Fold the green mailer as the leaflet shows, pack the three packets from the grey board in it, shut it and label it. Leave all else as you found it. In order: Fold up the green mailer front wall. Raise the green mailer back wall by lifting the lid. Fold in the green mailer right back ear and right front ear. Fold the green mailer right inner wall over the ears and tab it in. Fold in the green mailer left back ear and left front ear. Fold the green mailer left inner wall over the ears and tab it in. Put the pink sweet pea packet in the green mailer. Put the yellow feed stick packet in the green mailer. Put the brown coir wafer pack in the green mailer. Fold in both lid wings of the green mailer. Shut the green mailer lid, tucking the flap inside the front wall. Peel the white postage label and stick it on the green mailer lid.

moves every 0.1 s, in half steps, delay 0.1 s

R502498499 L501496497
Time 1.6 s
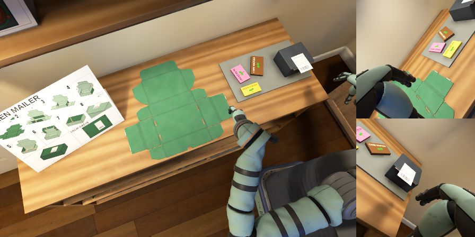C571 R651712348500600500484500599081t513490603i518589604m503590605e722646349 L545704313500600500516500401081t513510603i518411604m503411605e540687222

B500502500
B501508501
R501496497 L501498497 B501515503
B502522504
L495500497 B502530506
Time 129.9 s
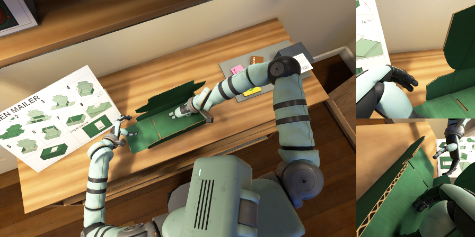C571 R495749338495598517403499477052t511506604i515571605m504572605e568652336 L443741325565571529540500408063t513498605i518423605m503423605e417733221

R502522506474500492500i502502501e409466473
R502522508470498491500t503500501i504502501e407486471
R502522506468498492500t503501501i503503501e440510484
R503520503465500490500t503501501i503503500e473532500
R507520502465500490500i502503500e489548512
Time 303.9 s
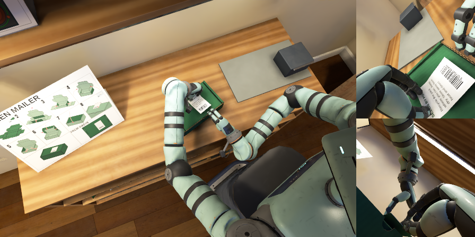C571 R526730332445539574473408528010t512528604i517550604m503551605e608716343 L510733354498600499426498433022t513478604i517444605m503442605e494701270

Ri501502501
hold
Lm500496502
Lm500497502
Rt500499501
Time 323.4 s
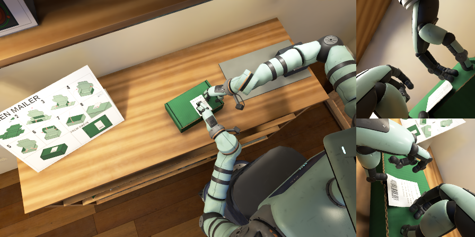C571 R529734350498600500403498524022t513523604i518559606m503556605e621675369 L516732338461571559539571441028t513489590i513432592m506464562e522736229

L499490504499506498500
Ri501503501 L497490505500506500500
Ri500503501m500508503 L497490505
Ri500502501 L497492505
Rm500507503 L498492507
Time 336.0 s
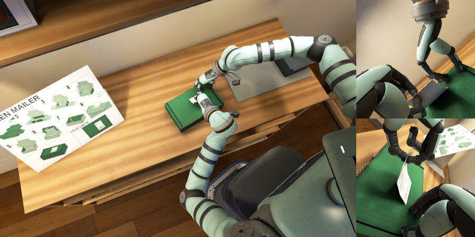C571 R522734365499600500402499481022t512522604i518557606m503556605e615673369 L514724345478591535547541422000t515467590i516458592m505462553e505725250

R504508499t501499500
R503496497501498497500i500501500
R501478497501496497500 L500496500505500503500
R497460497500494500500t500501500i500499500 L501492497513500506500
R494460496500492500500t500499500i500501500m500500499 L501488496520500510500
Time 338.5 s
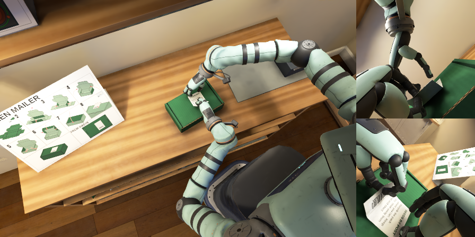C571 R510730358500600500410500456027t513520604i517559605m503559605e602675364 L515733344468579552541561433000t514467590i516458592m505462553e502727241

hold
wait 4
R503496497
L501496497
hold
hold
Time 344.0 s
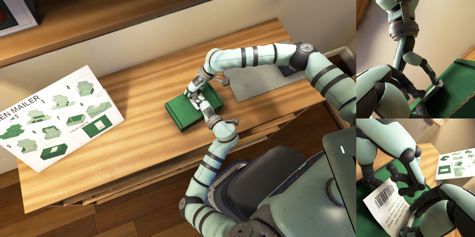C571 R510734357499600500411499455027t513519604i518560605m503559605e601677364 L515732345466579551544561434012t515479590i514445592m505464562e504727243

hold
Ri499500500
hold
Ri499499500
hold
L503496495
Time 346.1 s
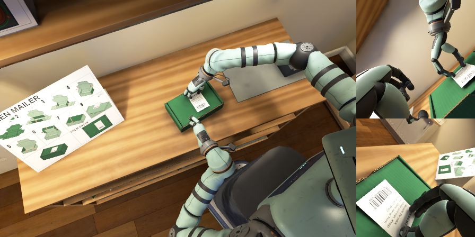C571 R510734357500600500411500455027t513520604i517559605m503559605e601676364 L508720317470582549542558430025t513487591i513435591m505464562e496726220

hold
Rm500506503
R503512501
R504500501
R506490498t499498501
R510486484t500499500
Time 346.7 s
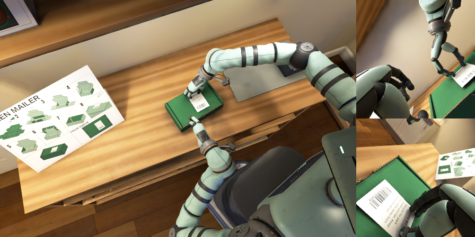C571 R511733357500600500411500455029t512518605i518560605m503561606e602676364 L508720317470582549542557430025t513487591i513435591m505464562e496726220

R516488472t501501500m500502500
R517500475m500496498
R510510486m500495498
R504514494
R501516497m500498499
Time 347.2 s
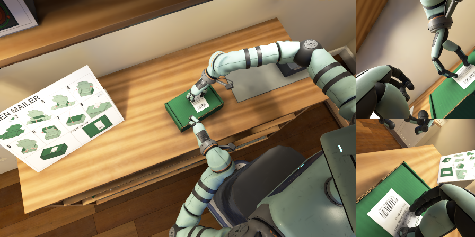C571 R513734352500600500411500455029t513519605i518560605m503561605e604676365 L508720317470582549542558430025t513487591i513435591m505464562e496726220

R502514499
R502510499t500501500m500499500
R502500499
R505488496
R512484484t500501500m500498500
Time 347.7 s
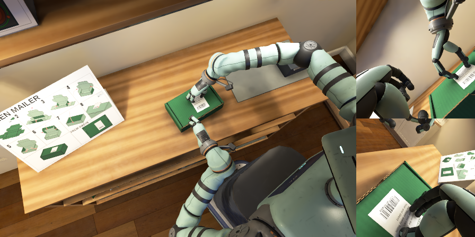C571 R513734352500600500411500455028t513519605i518560605m503560605e605675365 L508720317470582549542557430025t513487591i513435591m505464562e496726220

R518486471m500499500 L503496497
R517498475m500500501
R510510484m500501500
R504516494
R502516499
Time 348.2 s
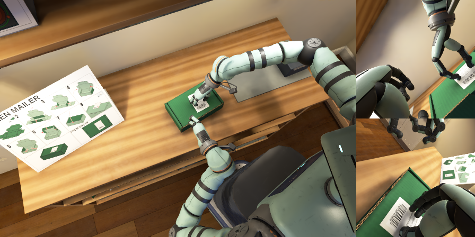C571 R516734348500600500411500455027t513520605i518560605m503559605e607675366 L508720317470582549542558430025t513487591i513435591m505464562e496726220

R502512499
R502508499
R502498499
R503486497i500499500
R510482484m500500501
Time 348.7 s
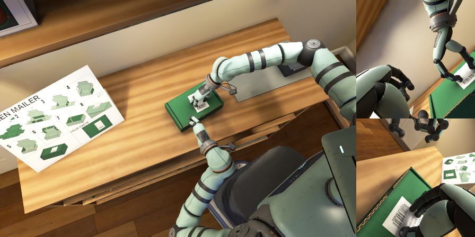C571 R516734348500600500411500455027t513520604i517560605m503559605e607675366 L508720317470582549542557430025t513487591i513435591m505464562e496726220

R517486474
R515498476
R508510487
R503516495
R500516500
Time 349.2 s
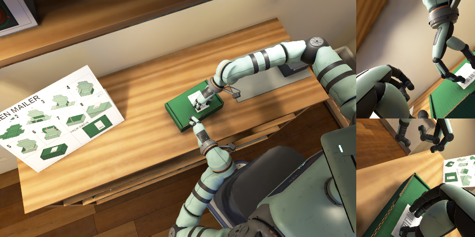C571 R519734343500600500411500455027t513520605i517559605m503559606e609675367 L508720317470582549542558430025t513487591i513435591m505464562e496726220

R502510499
Rm500501500
hold
Rt500499500
Ri500501500m500501501
hold
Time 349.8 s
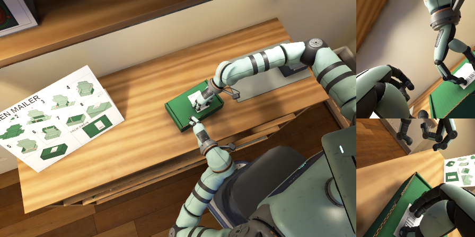C571 R519734343500600500411500455027t513519604i517559605m503559605e609675367 L508720317470582549542558430025t513487591i513435591m505464562e496726220

R502506499
R503490501m500502501
R504472501t500496500i501504500m500505501e502476506
R516450503500506500500t500491500i500509500m500510500e516460510
R532440508500514500500t500486500i500514500m500513500
R561440520500526500500t500483500i500516500m500516499
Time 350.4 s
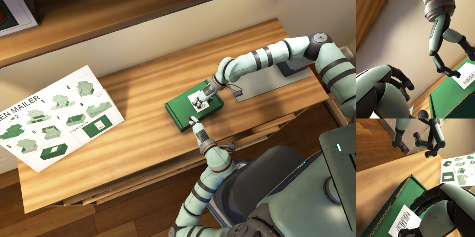C571 R522725345500600500408500460043t513512604i518567605m503568606e613667369 L508720317470582549543557430025t513487591i513435591m505464562e496726220

R588446530500536500500t500485500i500514500m500513500
R595446534500540500500
R591450534499540498500m500504500
R567464525499530498500t500499500
R540478514499518498500
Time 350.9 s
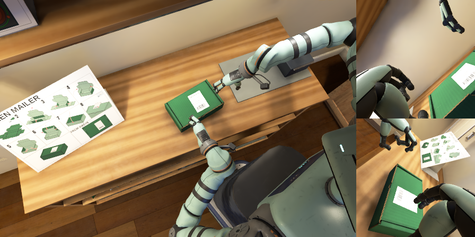C571 R545712354499600500400500493072t512497604i518581605m503581605e638654370 L508720317470582549542558430025t513487591i513435591m505464562e496726220

R519488506499508498500
R504494501
R499496498500500500500
hold
R501498497
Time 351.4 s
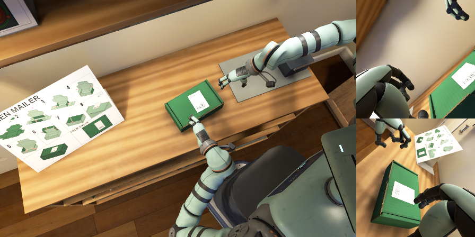C571 R547711355500600500400500497071t512497604i518581605m503581605e641653370 L508720317470582549542557430025t513487591i513435591m505464562e496726220

hold
hold
hold
hold
hold
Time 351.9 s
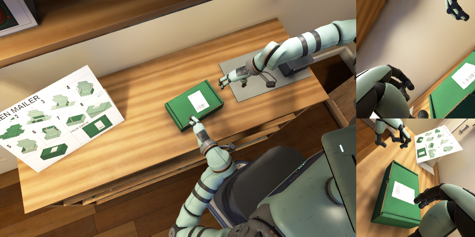C571 R547711355500600500400500497071t512497604i518581605m503581605e641653370 L508720317470582549542557430025t513487591i513435591m505464562e496726220

done
